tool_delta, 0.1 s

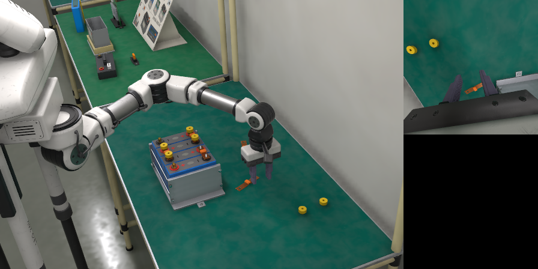R 95 1045 1265, -1 100 0, -92 -1 -38, 40. Base. Camera 1160, -5 57 82, 100 8 0

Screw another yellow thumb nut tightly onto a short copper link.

R531466520501500481500
